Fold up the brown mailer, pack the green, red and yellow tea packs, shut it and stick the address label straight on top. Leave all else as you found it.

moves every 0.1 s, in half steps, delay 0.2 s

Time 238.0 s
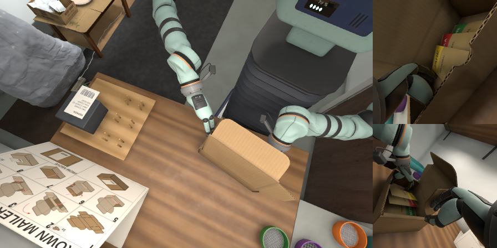C570 R515636296515592465531462413021t513523605i517556606m504556605e480604401 L559663272515598485563502578055t512495605i517427606m503427605e640637299

R522494451469468572500m500502500
R514494450479482556500 L505520498t502494500i502504500m500501500
R502496451484492545500 Lt503496500i502503500m500499500
R496498457486496535500m500503501 Lt502497500i502502500
R497498471491498522500 Lm500498500
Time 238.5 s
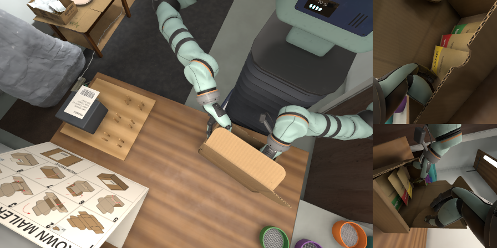C570 R519634285477576439576475440021t513522605i518557606m504555605e482608391 L559664272515598486563502577054t510495605i516427605m503430605e640637299

R496498483495498511500i500500499m500504501 Lt502498500i502501500
hold
R500500496
Lm500499500
Lt502499501i502500501
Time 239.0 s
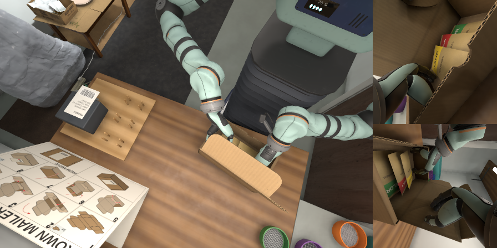C570 R517634278465565433581485444022t513522605i518557605m504557605e484610386 L559664272515598486563501578055t511495604i516427604m503428605e640637299

hold
hold
Rm499503502
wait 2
R503498503502502494500
R506498528511506472500
R504500553524510447500
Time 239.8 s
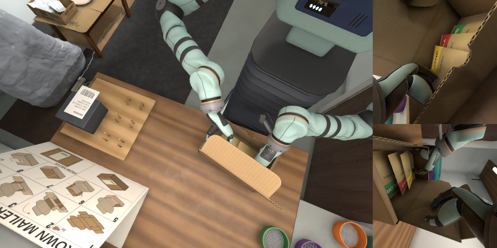C570 R518634279465566433581485443022t513522605i518557605m503557606e484610386 L559664272516598486563501578055t511495604i516427605m503427605e640637299

R494500558532522427500m501500500e482476549
R477500551538536416500e489480549
R460498544541544411500m500499499
R455498536535544419500m500498499
R471500518520528452500
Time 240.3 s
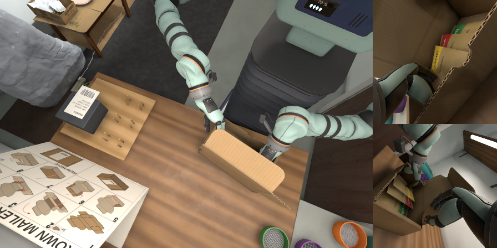C570 R517635292496588454555463425023t513522605i518557605m504559606e481606397 L559664272515598486563501578055t511495604i516427605m503427605e640637299

hold
hold
hold
hold
hold
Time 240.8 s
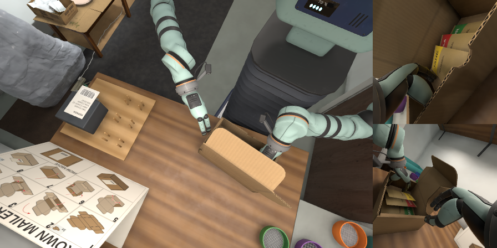C570 R511635297523591466523461411022t513522605i518557605m504557606e479602403 L559664272515598486563501578055t511495604i516427605m503427605e640637299

R524506542504506512500t500497500i500503501m500502500 L503506499503502499500
R550516579507514525500e531536567 L503486499t502497500i502504500m500504500
R575522561511538532500t500494500i500505500m500505500e582608533 L498450504t502493500i502506500m500505500
R586522522511564537500t500498500i500501500m500502500e636664469 L497414512t501490500i501508500m500505500e467496502
R573508480516580535500t500494500i500506500m500506500e675662394 L508404518t501491500i500507500m500504500e469490492
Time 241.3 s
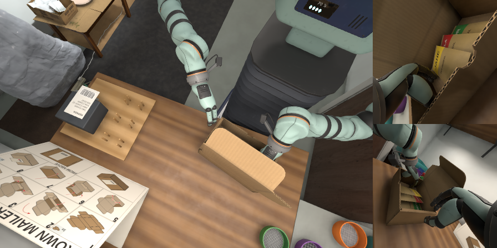C570 R518638307509595469520468408027t512520605i518559606m504559606e482606410 L559662271516598487564500577051t512493605i517429605m503429605e640637299

R560502449525584529500t500499500i500502500m500502500 L515410521t500501500i500500501m500501500e469496507
R539504436529574518500t500496500i500504500m500504500 L530424490516504513500t500497499i500503500m500503500e502496494
R511514435533558503500t500499500i500501500m500502500 L550438447540510535500t500498500e555492464
R492540451529538492500t500495500i500504500m500504500 L560446416553512551500t500496500i500506500m500505500
R485568474517520490500t500498500i500503500e500494472 L557450407557512556500t500496500i500505500m500505500
